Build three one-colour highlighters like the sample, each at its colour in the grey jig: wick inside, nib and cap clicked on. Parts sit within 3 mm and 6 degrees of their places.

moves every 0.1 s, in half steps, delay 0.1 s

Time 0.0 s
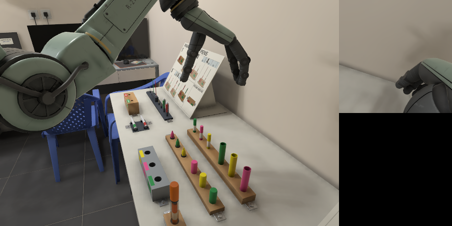C527 R525544380500600500600500493115t519487648i527625649m505626650r484626645e450527317

hold
Rm500498500
Ri497500500m500477498r500488501
Ri495500500m501448482r500451492
Ri493500499m502435455r502429465
Rm502451449r503438437
Rm502478463r503470443
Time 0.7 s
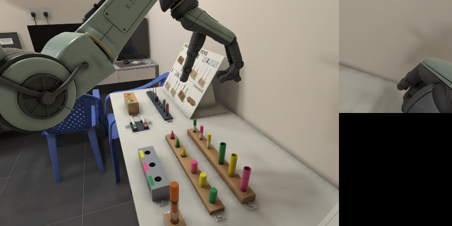C527 R525544380500600500600500493087t519487648i521623649m506564620r484564626e450527317

hold
Rm501498492r500500491
Rm500500494r500500498
R500498500
Re502506504
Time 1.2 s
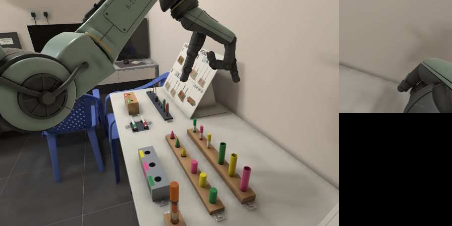C527 R525544380500600500600500493080t520487647i520621650m508552591r486548580e450527317

Re504512506
Re506518508
Re508520510
Re510522512
Re510522512
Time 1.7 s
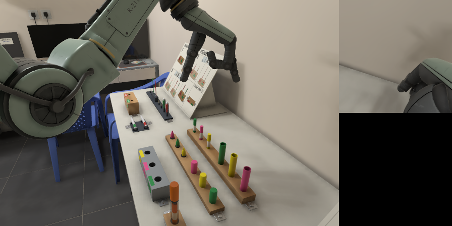C527 R525543381500600500600500493080t520487647i520621650m508553590r486548580e451530318

Re510520512
Re508518510
R500502500e506514506
Re504508504
hold
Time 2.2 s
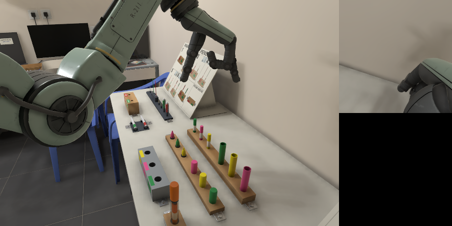C527 R525544381500600500600500493080t520487647i520621650m508553590r486548580e453536321

hold
hold
hold
R506502490500496500500t500503501i500497500
R513504480500494498500t500507501i500494500
R519512473500492498500t500510501i500492500
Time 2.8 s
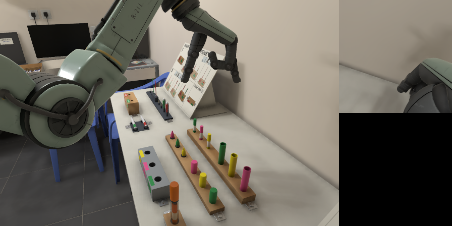C527 R526544379500600500600500495077t520488648i520617651m508553590r486548580e454536321

R521518467500490498500t500511501i500494499
R523528463500488498500t500510500i500493499
R525536463502488498500t500511500i500492500
R525542465502488498500t500510500i500490500
R523542467500490498500t500510500i500489500
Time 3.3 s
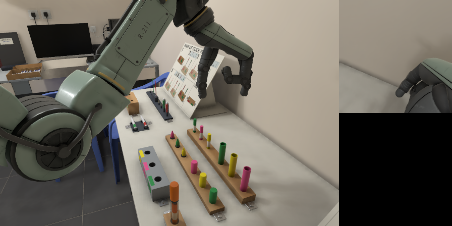C527 R532551370502600501600498505055t520505649i520605650m508553590r486548580e454543312

R523544467500490496500t500510500i500489500
R521546469500490496500t500509500i500489500
R519548471500490498500t500509500i500489500
R519548473500490498500t500509500i500489500
R519550475502490498500t500510500i500495500
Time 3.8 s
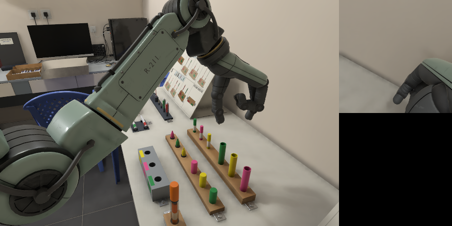C527 R538564362504600501599496515032t520519649i520588650m508553590r486548580e453549302

R517552473502488498500t500510500i500495500
R515552475500488496500t500504499i500492499m500500499r500500499
R515552479500488496500t502521494i504474492m500500497r500500497
R511544482500488496500t500501500i500499500m500499500r501500500
R506534488502488498500t500504500i500498500m500500501
